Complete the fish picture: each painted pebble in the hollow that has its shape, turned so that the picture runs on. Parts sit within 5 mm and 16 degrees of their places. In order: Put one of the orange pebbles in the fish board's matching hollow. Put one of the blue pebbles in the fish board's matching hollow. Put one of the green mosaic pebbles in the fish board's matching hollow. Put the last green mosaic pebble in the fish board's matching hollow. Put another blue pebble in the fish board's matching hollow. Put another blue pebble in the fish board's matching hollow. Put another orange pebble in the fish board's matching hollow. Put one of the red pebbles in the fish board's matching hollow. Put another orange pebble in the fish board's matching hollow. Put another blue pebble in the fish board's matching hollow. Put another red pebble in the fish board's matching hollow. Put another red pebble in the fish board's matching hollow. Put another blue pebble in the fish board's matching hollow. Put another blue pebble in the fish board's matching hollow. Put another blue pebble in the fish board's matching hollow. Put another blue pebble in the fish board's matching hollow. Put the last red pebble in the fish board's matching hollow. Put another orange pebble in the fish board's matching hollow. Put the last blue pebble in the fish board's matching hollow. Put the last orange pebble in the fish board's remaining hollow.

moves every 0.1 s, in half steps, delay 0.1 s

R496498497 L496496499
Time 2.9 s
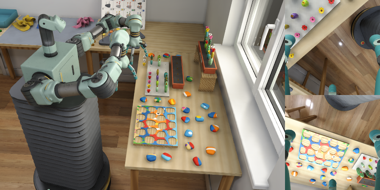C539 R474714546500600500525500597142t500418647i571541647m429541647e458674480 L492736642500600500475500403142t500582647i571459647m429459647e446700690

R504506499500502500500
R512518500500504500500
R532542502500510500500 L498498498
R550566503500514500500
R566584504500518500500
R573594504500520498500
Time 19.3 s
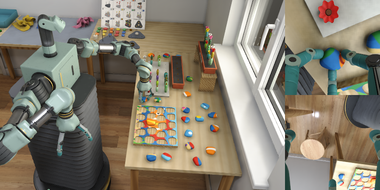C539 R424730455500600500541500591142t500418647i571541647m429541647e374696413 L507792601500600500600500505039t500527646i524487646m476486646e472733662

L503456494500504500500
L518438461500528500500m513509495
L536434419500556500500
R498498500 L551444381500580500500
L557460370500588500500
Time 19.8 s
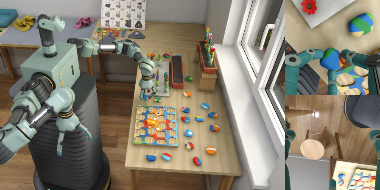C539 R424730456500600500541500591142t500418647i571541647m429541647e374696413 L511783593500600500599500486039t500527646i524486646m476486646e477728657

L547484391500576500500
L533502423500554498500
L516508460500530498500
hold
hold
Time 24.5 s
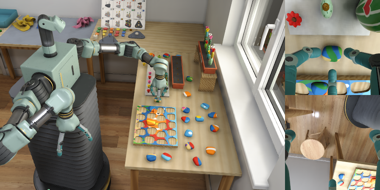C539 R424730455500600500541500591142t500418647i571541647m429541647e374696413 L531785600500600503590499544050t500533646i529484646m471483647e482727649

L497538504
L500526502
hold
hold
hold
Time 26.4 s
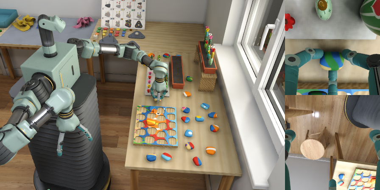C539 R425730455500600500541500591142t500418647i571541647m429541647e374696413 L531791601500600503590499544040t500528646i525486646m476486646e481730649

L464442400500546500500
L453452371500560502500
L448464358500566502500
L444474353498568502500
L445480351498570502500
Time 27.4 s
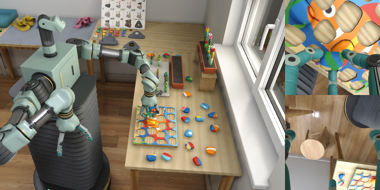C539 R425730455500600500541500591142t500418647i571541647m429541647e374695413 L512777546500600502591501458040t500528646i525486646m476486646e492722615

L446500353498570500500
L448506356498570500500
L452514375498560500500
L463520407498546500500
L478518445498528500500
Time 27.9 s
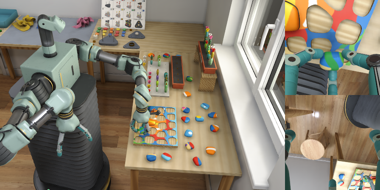C539 R424730455500600500541500591142t500418647i571541647m429541647e374695413 L501779515500600501560501420040t500528646i525486646m476486646e490719587

L488512475
hold
hold
hold
hold
L499502504498504500500e498512498
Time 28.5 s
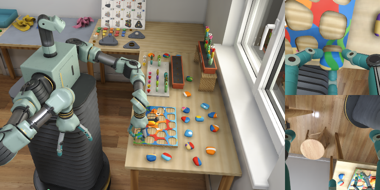C539 R425730455500600500541500591142t500418647i571541647m429541647e374695413 L499781510500600501553500415040t500528646i525486646m476486646e488720580

L499510504498508500500
L499520504500508500500
L497526504500508500500
L498524502
L498520502
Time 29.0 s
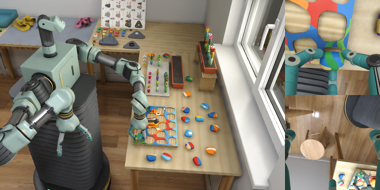C539 R424730455500600500541500591142t500418647i571541647m429541647e374695413 L500784510500600500549500413040t500528646i525486646m476486646e487722580

hold
hold
hold
hold
Lt500495498i493503498m507503498
Lt500501500i499500500m501500500
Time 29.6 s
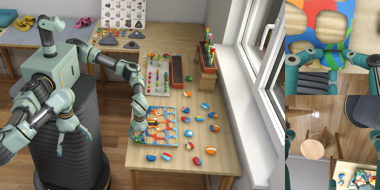C539 R424730455500600500541500591142t500418647i571541647m429541647e374695413 L499787510500600500548500412040t500528646i525486646m476486646e487724580

Lt500502500i501499500m499499500
Li501499500m499499500
L499490504
L499478504
L500456502t500501500m499499500
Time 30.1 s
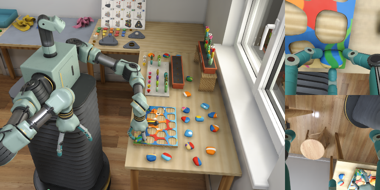C539 R424730455500600500541500591142t500418647i571541647m429541647e374695413 L499787510500600500548500412043t500530646i526485646m474485646e487724580

L498430502i501499500
L498420502m499499500
L497430504
L497452504m499500500
hold
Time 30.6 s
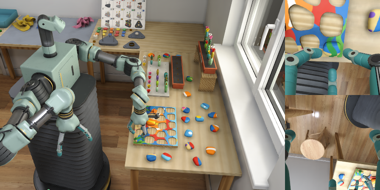C539 R424730455500600500541500591142t500418647i571541647m429541647e374695413 L500774510500600500548500412046t500531646i527485646m473484646e488716580

hold
hold
hold
B501503497
B505512488
L499496504 B510526475
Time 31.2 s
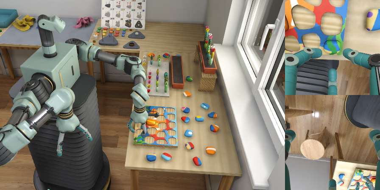C539 R424730455500600500541500591142t500418647i571541647m429541647e374695414 L499772510500600500548500412046t500531646i527484646m473485646e489714580

B515539462
B520549452
B523555445
B525558442
B524557442
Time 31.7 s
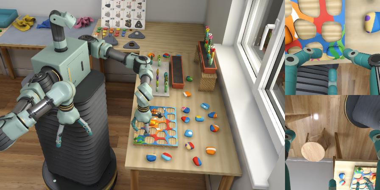C539 R423730466500600500552500586142t500418647i571541647m429541647e368695433 L504772512500600500537500407046t500531646i527484646m473485646e505714583

B523553446
B519546453
B515536464
B509524477
B504511490
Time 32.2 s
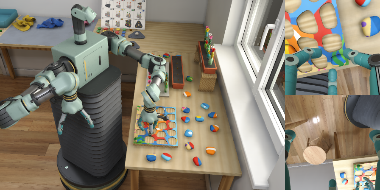C539 R424730483500600500568500573142t500418647i571541647m429541647e362696459 L513772511500600500518500402046t500531646i527484646m473485646e524714580

hold
hold
hold
hold
hold
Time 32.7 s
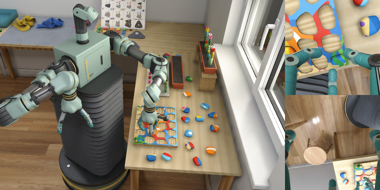C539 R423730483500600500569500572142t500418647i571541647m429541647e362696462 L512772510500600500516500401046t500531646i527484646m473485646e526713580

hold
hold
hold
hold
hold
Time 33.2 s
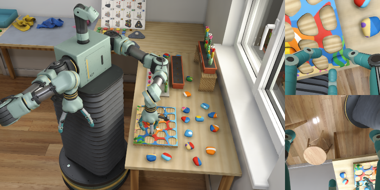C539 R424730484500600500569500572142t500418647i571541647m429541647e362696462 L513772511500600500516500401046t500531646i527484646m473485646e526714580

hold
hold
L509486516500490500500t500509500i508496500m493496500
L522476533500478500500
L549470566500454500500
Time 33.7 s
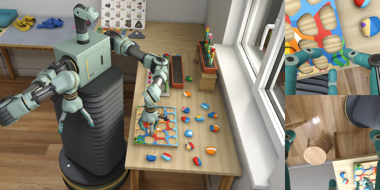C539 R424730484500600500569500572142t500418647i571541647m429541647e362695462 L513772511500600500517500401049t500532646i528484646m472484646e526713581

L570472595500432500500m497498500
L585478620500416502500
L590484629500408502500
L590490635500406502500e551524628
L588492635500406500500
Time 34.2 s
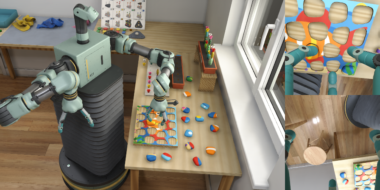C539 R424730484500600500569500572142t500418647i571541647m429541647e362695462 L527767530500600500560500420063t500540646i535480646m466480647e538713600

R498498502 L584496638502406500500
L582498638502406500500
L579500641502404502500
L577502643502404502500
L574504644502404500500
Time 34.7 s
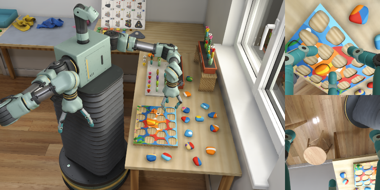C539 R424730484500600500569500572142t500418647i571541647m429541647e362696462 L545766558499600500597501477063t500540646i535480646m466480647e545718629

L571504644502406500500e489522622
L568504645502406500500
L566506647502406500500
L564506648502404500500
L561508650502406500500
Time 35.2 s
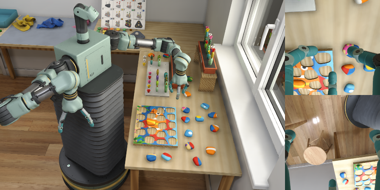C539 R424730484500600500569500572142t500418647i571541647m429541647e362695462 L560768589499600500589501546063t500540646i535480646m466480647e542721656

L559508650502406500500
L555510649502406500500
L553512650502406500500
L551514650502408500500
L551516652504408501500
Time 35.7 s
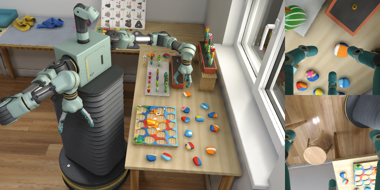C539 R424730484500600500569500572142t500418647i571541647m429541647e362695462 L572770617498600500545501589063t500540646i535480646m466480647e534722678

L549518650504410501500
L545522641502416500500
L539526627502424498500
L534532602502438498500
L528538579502454498500
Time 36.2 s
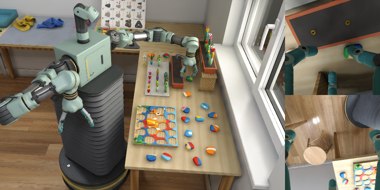C539 R424730484500600500569500572142t500418647i571541647m429541647e362695462 L583775651497600500476500597063t500540646i535480646m466480647e527721691

L522540545502472500500
L514536521
L507522503
hold
L498500500
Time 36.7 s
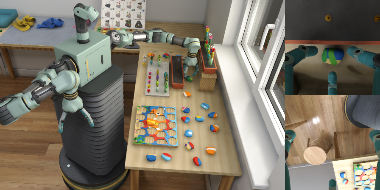C539 R424730484500600500569500572142t500418647i571541647m429541647e362695462 L588783661497600500455498589063t500540646i535480646m466480647e526723691

hold
hold
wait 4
L498496498
hold
hold
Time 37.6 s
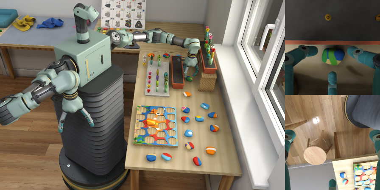C539 R424730484500600500569500572142t500418647i571541647m429541647e362695462 L588783661497600500455498590063t500540646i535480646m466480647e526724691

hold
L502506502t500498500i498501500m501501500
L507516505500498498500t500497500i496502500m504502499
L511530508500496498500t500498500i498501500m501501500
L513538508t500497500i496502500m505503499
L509538506500496500500t500500501i501499501m499499501
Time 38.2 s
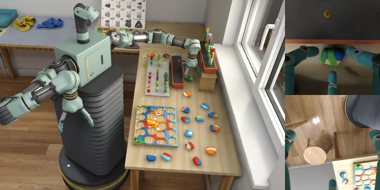C539 R424730484500600500569500572142t500418647i571541647m429541647e362695462 L589785661497600500455498589059t500538646i533482646m468481646e526725690

L504530503
L500518502t500501500
hold
hold
hold
